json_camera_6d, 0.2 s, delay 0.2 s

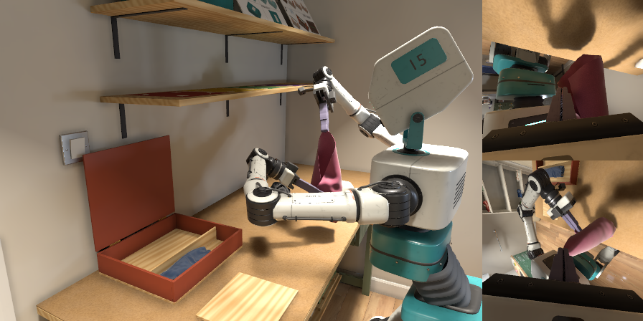R 302 -113 1252, -8 87 -49, 42 48 77, 2. L 277 117 1221, 86 47 20, -10 -23 97, 2. Base. Camera 596, -1 -97 -25
{"right": {"position": [0.302, -0.113, 1.252], "rotation": [-0.902, 0.143, 0.407, 0.423, 0.478, 0.770], "gripper": 0.002}, "left": {"position": [0.277, 0.117, 1.221], "rotation": [-0.500, 0.852, 0.156, -0.095, -0.233, 0.968], "gripper": 0.002}, "base": [0.000, 0.000, 0.000]}

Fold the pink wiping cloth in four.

{"right": {"position": [0.300, -0.106, 1.269], "rotation": [-0.789, 0.164, 0.593, 0.588, 0.481, 0.650], "gripper": 0.003}, "left": {"position": [0.259, 0.097, 1.208], "rotation": [-0.586, 0.809, 0.041, -0.250, -0.229, 0.941], "gripper": 0.003}, "base": [0.000, 0.000, 0.000]}
